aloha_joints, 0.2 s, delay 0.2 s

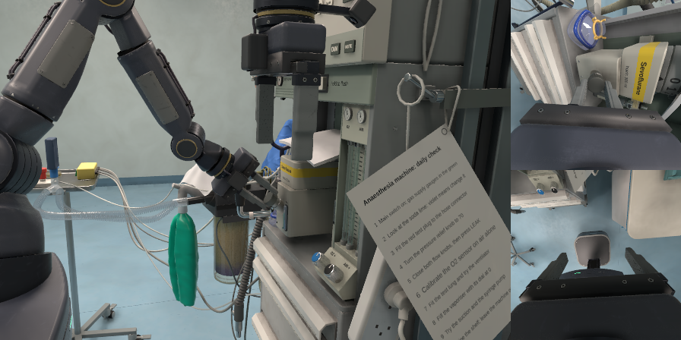R joints -27 23 4 81 -19 86 34, 439 -76 300, 0 0 -100, 0 -100 0, 110. L joints -8 30 -34 116 -39 -25 102, 562 328 112, 80 0 -60, 59 -17 79, 31. Torso joints 531. Camera 283 -490 360, 29 93 -21, 96 -29 2
[-0.141, 0.529, -0.596, 2.022, -0.688, -0.439, 1.776, 0.29, -0.470, 0.406, 0.075, 1.420, -0.329, 1.508, 0.594, 1.00, 0.531]

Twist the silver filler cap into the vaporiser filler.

[-0.327, 0.627, -0.856, 2.022, -0.803, -0.551, 1.178, 0.00, -0.470, 0.405, 0.075, 1.424, -0.329, 1.505, 0.595, 1.00, 0.532]
